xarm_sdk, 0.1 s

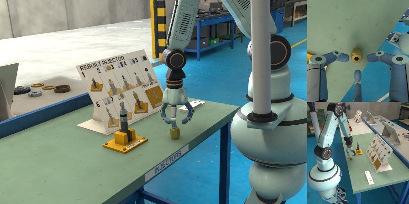R 246 212 904, -1 0 -100, -100 6 1, 46, tips 0 -31 132, 27 16 132, -26 15 132. Base. Camera -399 1185 1382, 58 -75 -31, -80 -60 -4
arm.set_servo_cartesian([246.5, 211.9, 904.3, 179.7, -0.2, -93.6])
arm.set_gripper_position(274)
arm.move_thumb(0.0, -30.8, 132.5)
arm.move_index(27.2, 15.9, 132.1)
arm.move_middle(-26.4, 15.0, 132.1)
base.move(0.0, 0.0, 0.0)

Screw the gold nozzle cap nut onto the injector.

arm.set_servo_cartesian([248.1, 212.9, 899.3, 179.7, -0.2, -93.7])
arm.move_thumb(0.0, -30.7, 132.4)
arm.move_index(27.2, 15.9, 132.0)
arm.move_middle(-26.5, 15.1, 132.0)
base.move(-0.1, 0.0, 0.0)
